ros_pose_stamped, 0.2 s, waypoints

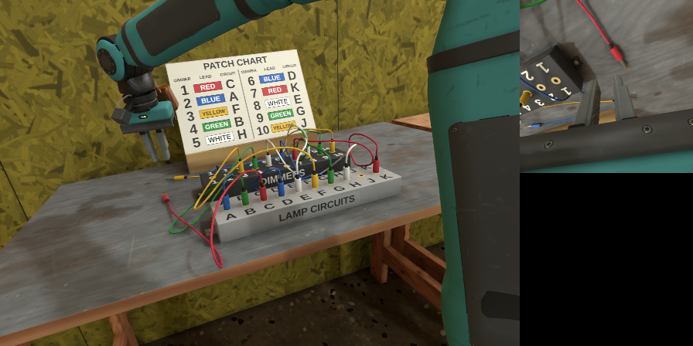R 690 234 131, 16 -10 -98, 46 89 -2, 18. Camera 4 355 312, 81 -46 -36, -53 -84 -11
pose: {position: {x: 0.6896, y: 0.2341, z: 0.1308}, orientation: {x: 0.233, y: 0.968, z: -0.032, w: 0.091}}
gripper: {position: 0.0177}

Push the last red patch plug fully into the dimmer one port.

pose: {position: {x: 0.7064, y: 0.2447, z: 0.0738}, orientation: {x: 0.049, y: 0.985, z: -0.013, w: 0.167}}
